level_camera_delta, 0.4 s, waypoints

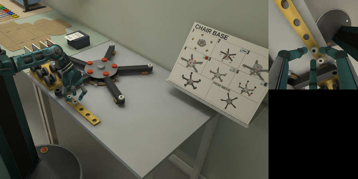R -261 795 949, 0 100 0, -96 0 27, 37, tips 0 -27 152, 23 14 152, -23 13 152. Base. Camera 1640, 2 61 79, 100 -4 0

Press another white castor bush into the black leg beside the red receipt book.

R497506505500498500499t500499500i500501500m500500500 B500500500
